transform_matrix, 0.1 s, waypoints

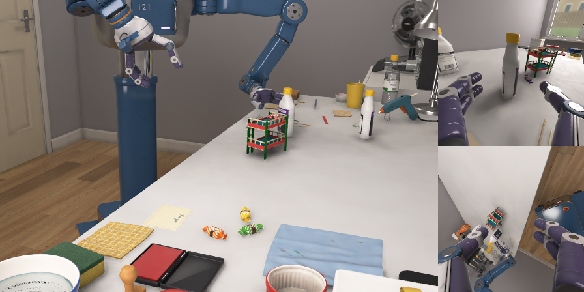R 651 -129 266, -3 59 -81, -53 -70 -48, 77, tips 0 -48 146, 12 47 147, -12 47 147. L 386 369 84, 99 -9 -13, -9 -100 3, 98, tips 0 58 146, 12 -57 147, -12 -57 147. Camera 1765 -480 444, -87 40 -30, 41 91 2
right matrix: 0.847 -0.531 -0.034 0.651 -0.414 -0.697 0.586 -0.129 -0.334 -0.482 -0.810 0.266; gripper: 0.077; thumb: 0.000 -0.048 0.146; index: 0.012 0.047 0.147; middle: -0.012 0.047 0.147
left matrix: 0.136 -0.088 0.987 0.386 0.014 -0.996 -0.091 0.369 0.991 0.026 -0.134 0.084; gripper: 0.098; thumb: 0.000 0.058 0.146; index: 0.012 -0.057 0.147; middle: -0.012 -0.057 0.147

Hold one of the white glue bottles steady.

right matrix: 0.824 -0.565 -0.034 0.652 -0.449 -0.688 0.570 -0.128 -0.346 -0.455 -0.821 0.267; gripper: 0.078
left matrix: 0.135 -0.085 0.987 0.389 0.003 -0.996 -0.086 0.375 0.991 0.015 -0.134 0.080; index: 0.012 -0.056 0.147; middle: -0.012 -0.056 0.147
